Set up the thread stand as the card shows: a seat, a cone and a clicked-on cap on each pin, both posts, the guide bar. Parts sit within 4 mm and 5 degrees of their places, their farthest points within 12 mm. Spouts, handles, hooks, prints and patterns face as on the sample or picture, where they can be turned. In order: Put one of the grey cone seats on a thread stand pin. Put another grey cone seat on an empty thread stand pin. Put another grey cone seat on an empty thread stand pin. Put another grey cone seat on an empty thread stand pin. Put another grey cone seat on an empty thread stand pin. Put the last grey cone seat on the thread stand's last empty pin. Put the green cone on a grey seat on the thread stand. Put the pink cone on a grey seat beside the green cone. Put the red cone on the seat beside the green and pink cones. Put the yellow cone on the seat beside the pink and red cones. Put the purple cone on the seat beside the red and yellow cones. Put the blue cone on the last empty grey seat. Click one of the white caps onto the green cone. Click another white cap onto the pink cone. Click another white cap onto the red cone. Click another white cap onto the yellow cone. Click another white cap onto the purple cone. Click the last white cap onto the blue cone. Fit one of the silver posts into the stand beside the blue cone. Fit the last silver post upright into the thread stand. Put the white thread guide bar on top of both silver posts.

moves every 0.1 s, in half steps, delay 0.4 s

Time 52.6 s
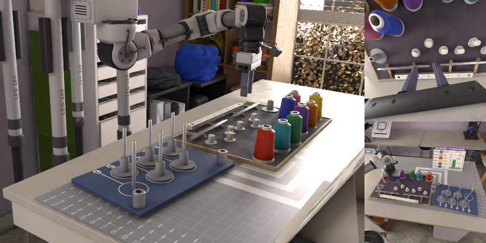C519 R553584570500600500458499409037e522540652

R563520582501496498500
R552520567501496498500
R537516544
R519512523
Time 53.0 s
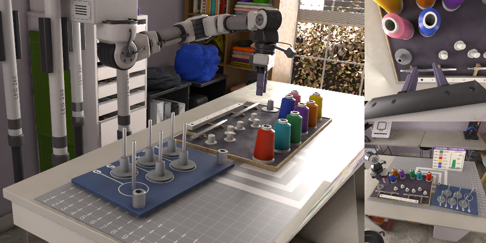C519 R568588589500600499462499408037e517545661

hold
hold
hold
hold
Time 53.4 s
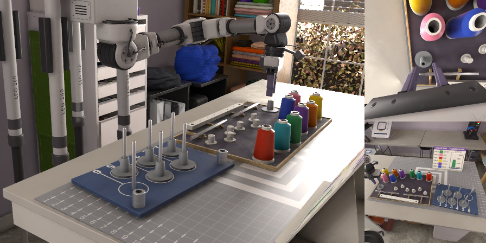C519 R578592601500600500464500407037e515548665

hold
hold
R498500499
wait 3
R501506498
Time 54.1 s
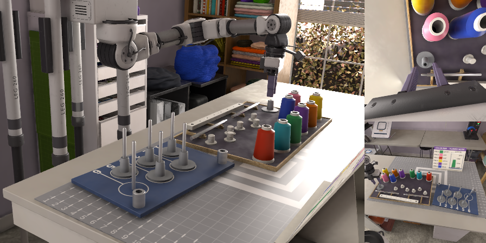C519 R578592601500600500464500407037e515548665

R503514499
R503526499
R503532499
R500528500
R500520500
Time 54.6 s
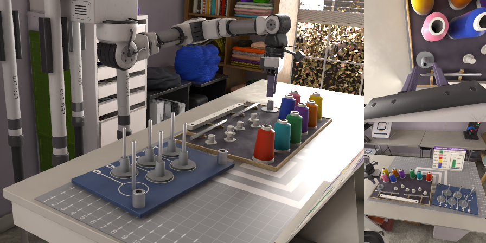C519 R578593601500600500464500407037e515548665

hold
hold
R500500500
R500500500500498500463
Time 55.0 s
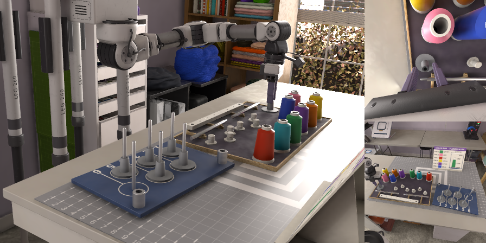C519 R578598601500600500464500407037e515551665

hold
hold
hold
hold
hold
